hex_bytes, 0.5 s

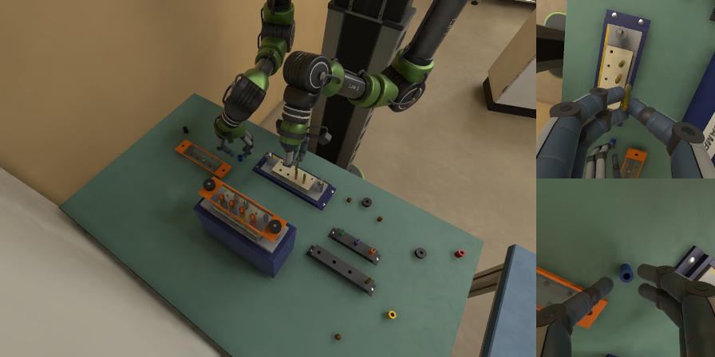R -110 718 550, 10 100 1, 99 -10 9, 25, tips 0 -22 145, 12 21 147, -12 20 146. L 61 596 432, 9 99 5, -45 8 -89, 0, tips 0 9 145, 12 -9 147, -12 -3 145. Base. Camera 763, -1 85 53, 100 2 0

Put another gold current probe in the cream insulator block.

8027FC800800800800CCC80080080080080080080080080070A7A6B2C7EC801891FFF800800800800800800800800800800800800
